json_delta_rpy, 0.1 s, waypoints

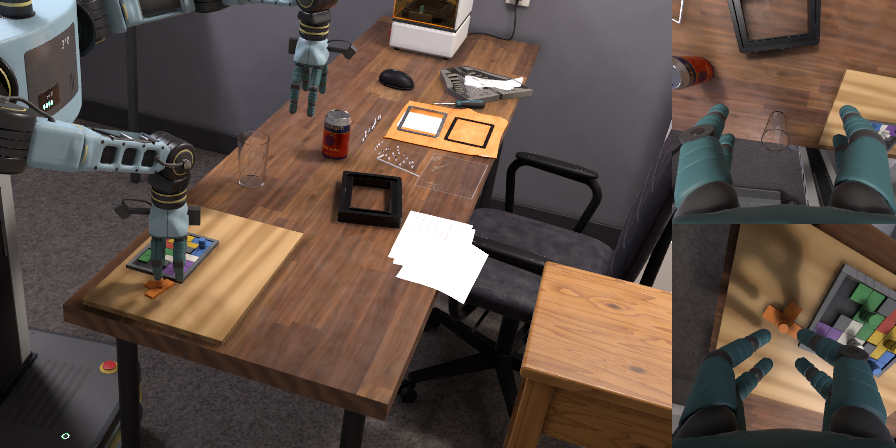R 414 -200 815, 0 0 -100, -26 97 0, 26, tips 18 -21 131, 19 21 131, -19 21 131, -19 -21 131. L 561 247 990, 0 0 -100, 0 -100 0, 112, tips 19 66 131, 19 -66 131, -19 -66 131, -19 66 131. Base. Camera 839 -1372 1659, -10 85 -51, 98 17 9

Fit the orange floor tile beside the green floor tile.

{"right": {"position": {"x": 0.2, "y": 0.2, "z": -15.8}, "rotation": {"roll": -0.2, "pitch": -0.1, "yaw": 0.3}, "grip": 0.14, "thumb": {"thumb_x": 0.0, "thumb_y": 5.0, "thumb_z": 0.0}, "index": {"index_x": 0.0, "index_y": -5.0, "index_z": 0.0}, "middle": {"middle_x": 0.0, "middle_y": -4.0, "middle_z": 0.0}, "ring": {"ring_x": 0.0, "ring_y": 5.0, "ring_z": 0.0}}, "left": {"position": {"x": -0.1, "y": -0.1, "z": 0.1}, "rotation": {"roll": 0.0, "pitch": -0.1, "yaw": 0.0}}, "base": {"forward": 0.2, "left": 0.1, "turn_left": 0.0}}
